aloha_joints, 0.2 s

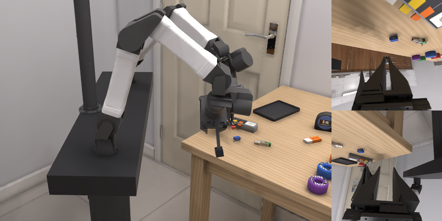R joints -5 17 111 56 41 -97, 384 -229 91, 2 76 -65, -100 1 -2, 28. L joints 38 45 74 24 58 -36, 460 -97 72, 7 -73 -68, 100 9 0, 6. Camera 261 -1285 649, -2 91 -42, 100 2 0
[0.658, 0.785, 1.294, 0.425, 1.007, -0.630, 0.09, -0.090, 0.293, 1.940, 0.979, 0.714, -1.687, 0.37]

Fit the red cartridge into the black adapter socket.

[0.582, 0.781, 1.303, 0.419, 0.998, -0.638, 0.00, -0.100, 0.180, 2.049, 0.992, 0.715, -1.702, 0.78]
